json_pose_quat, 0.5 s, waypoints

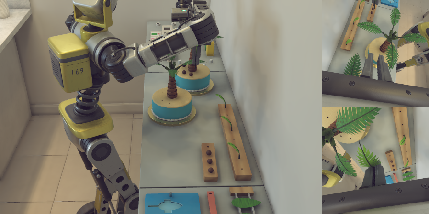R 403 -146 304, -15 -19 -97, 78 -63 0, 3. L 483 70 328, -32 -63 -71, -88 47 -2, 11. Base. Camera -409 -1335 1001, 40 74 -54, 87 -48 -1
{"right": {"position": [0.403, -0.146, 0.304], "rotation": [0.052, 0.896, 0.427, -0.110], "gripper": 0.003}, "left": {"position": [0.483, 0.070, 0.328], "rotation": [0.322, 0.471, -0.796, 0.203], "gripper": 0.011}, "base": [0.000, 0.000, 0.000]}

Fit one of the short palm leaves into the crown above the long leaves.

{"right": {"position": [0.383, -0.013, 0.304], "rotation": [0.021, 0.977, 0.144, -0.158], "gripper": 0.006}}
